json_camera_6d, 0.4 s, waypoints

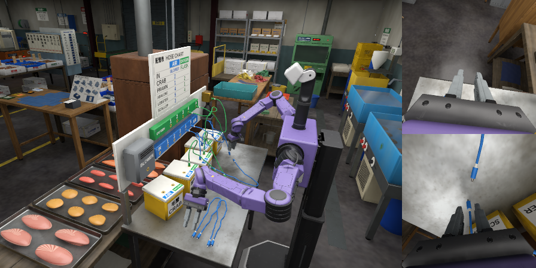R 224 103 1799, -13 83 54, -79 24 -56, 28. L -46 377 1008, -26 94 -21, -93 -18 32, 28. Base. Camera 929, 3 -90 -43
{"right": {"position": [0.224, 0.103, 1.799], "rotation": [0.593, 0.501, -0.631, -0.795, 0.240, -0.557], "gripper": 0.028}, "left": {"position": [-0.046, 0.377, 1.008], "rotation": [-0.266, -0.282, -0.922, -0.929, -0.182, 0.324], "gripper": 0.028}, "base": [0.000, 0.000, 0.000]}

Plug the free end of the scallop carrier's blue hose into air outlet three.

{"right": {"position": [0.218, 0.132, 1.826], "rotation": [0.590, 0.529, -0.610, -0.793, 0.237, -0.562], "gripper": 0.028}, "left": {"position": [-0.046, 0.377, 1.008], "rotation": [-0.266, -0.282, -0.922, -0.929, -0.181, 0.324], "gripper": 0.028}, "base": [0.000, 0.000, 0.000]}
